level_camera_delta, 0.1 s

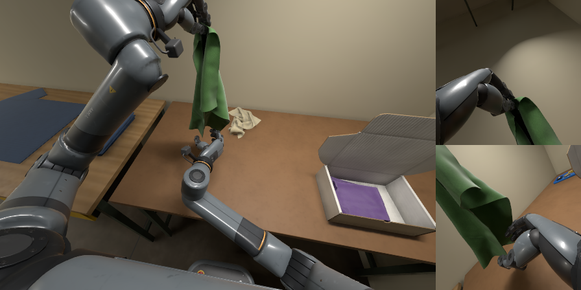R -49 436 428, -40 25 88, 91 0 42, 45, tips 17 16 124, 26 77 125, 6 78 125, -15 78 121. L -34 91 463, 42 58 70, -29 81 -50, 0, tips 16 -38 124, 24 -51 125, 6 -51 125, -13 -47 121. Base. Head 9 49. Camera 625, 0 75 66, 100 0 0

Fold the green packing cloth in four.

R491505517500500500501t500500500i500500500m500500500r500500500 L500500500t503478491i499514494m500506496r500499500 B500500500
